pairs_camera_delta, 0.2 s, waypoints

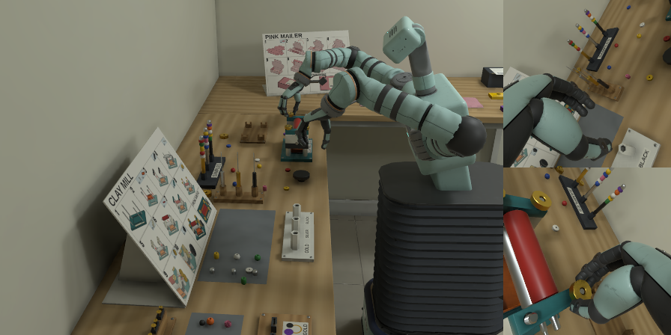R 141 -198 1951, 3 91 42, -92 19 -35, 19, tips 9 24 104, 20 54 105, 6 56 105. L 167 -64 1421, 2 90 43, 86 20 -48, 40, tips 12 -13 104, 20 -66 105, 5 -66 105. Base. Camera 783, -2 -90 -43

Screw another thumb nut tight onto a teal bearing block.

R: position x=+0 y=-1 z=+2 rotation rx=+0.7 ry=+8.1 rz=+3.9 grip=-15 thumb thumb_x=+10 thumb_y=+28 thumb_z=-12 index index_x=-2 index_y=-12 index_z=-4 middle middle_x=-1 middle_y=-14 middle_z=-6 | L: position x=-1 y=+0 z=+0 rotation rx=-0.1 ry=+0.8 rz=+0.2 grip=-1 thumb thumb_x=+0 thumb_y=+0 thumb_z=+0 index index_x=+0 index_y=+0 index_z=+0 middle middle_x=+1 middle_y=+0 middle_z=+0 | base forward=+0 left=+0 turn_left=+0.0
